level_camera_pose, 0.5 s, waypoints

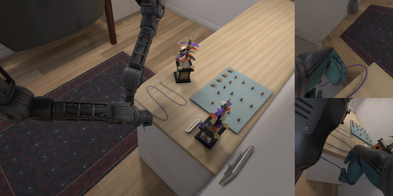R -14 803 466, 0 100 0, 88 0 47, 9, tips 18 30 106, 18 64 108, 7 44 74, -10 40 66. L -88 797 559, 31 94 16, 75 -34 57, 0, tips 17 -38 107, 19 -50 108, 7 -45 64, -10 -43 57. Base. Camera 1612, 1 79 62, 100 -1 0
R496701366500600500588500547009t500500500i500500500m500500500r500500500 L478699390531594516575466557000t500500500i500500500m500500500r500500500 B500500500

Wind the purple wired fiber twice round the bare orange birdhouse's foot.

R496706367500600500588500548009r500500499 Lt501495497i501505497r500500499
